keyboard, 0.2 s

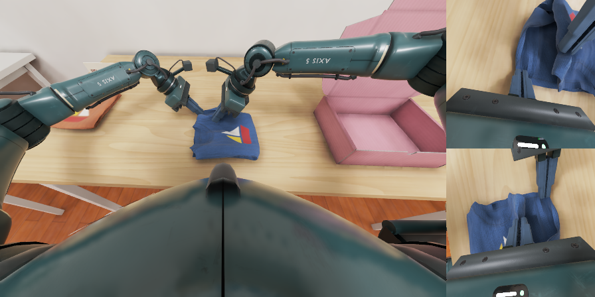R -22 334 358, -50 87 4, 2 -4 100, 4. L -87 370 426, 61 79 0, 0 0 -100, 2. Base. Head 0 55. Camera 1167, 0 82 57, 100 0 0

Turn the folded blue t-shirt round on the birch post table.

R> d2 r12 s5 x3 L> x2
